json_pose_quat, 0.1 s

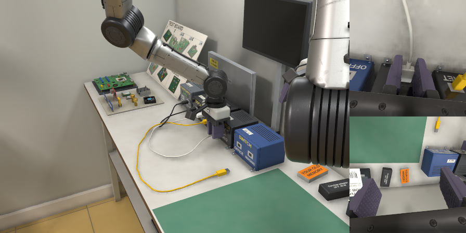R 168 -189 274, 0 29 -96, 21 94 29, 94. L 310 124 50, 0 0 -100, 49 87 0, 20. Base. Camera -519 -370 604, 70 56 -45, 61 -79 -5
{"right": {"position": [0.168, -0.189, 0.274], "rotation": [0.014, -0.104, -0.984, -0.147], "gripper": 0.094}, "left": {"position": [0.310, 0.124, 0.050], "rotation": [0.000, 0.256, 0.967, 0.000], "gripper": 0.020}, "base": [0.000, 0.000, 0.000]}

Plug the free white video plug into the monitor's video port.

{"right": {"position": [0.170, -0.190, 0.274], "rotation": [0.013, -0.104, -0.984, -0.146]}, "left": {"position": [0.328, 0.112, 0.054], "rotation": [0.012, 0.258, 0.966, -0.006], "gripper": 0.000}}
